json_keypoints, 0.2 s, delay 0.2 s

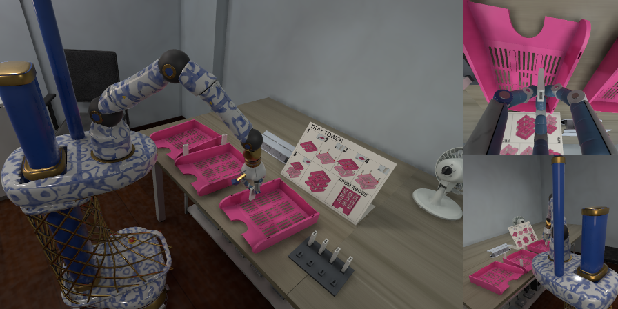R 531 -318 142, 25 6 -97, 25 96 12, 7, tips 0 -12 146, 11 7 146, -8 5 145. Base. Camera 47 -951 822, 41 72 -56, 89 -44 10
{"arm": {"points": [501.8, -324.6, 258.1, 528.1, -330.8, 140.4, 534.9, -305.0, 143.7], "thumb": [0.0, -12.4, 145.6], "index": [10.7, 6.6, 145.7], "middle": [-7.9, 4.9, 144.7]}, "base": [0.0, 0.0, 0.000]}

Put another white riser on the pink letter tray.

{"arm": {"points": [448.6, -214.8, 259.6, 471.5, -218.9, 141.5, 477.8, -200.1, 143.8], "thumb": [0.0, -5.9, 142.7], "index": [4.4, 0.8, 141.9], "middle": [-3.9, 1.1, 141.7]}, "base": [0.0, 0.1, 0.000]}
